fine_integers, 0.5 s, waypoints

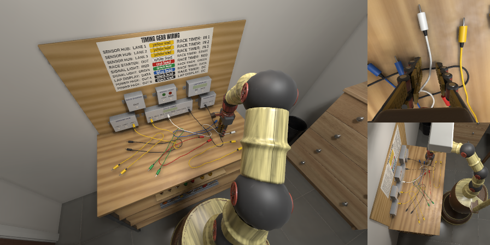R 504 -284 27, 0 0 -100, -97 25 0, 28. Base. Head -22 48. Camera 50 159 777, 62 -25 -74, -37 -93 0
50351,-28424,2728,19268,-24797,-18,2818,0,0,0,-3784,8349

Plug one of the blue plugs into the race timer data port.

50898,-28483,6837,19686,-24332,224,2820,13,-1,3,-3756,8352
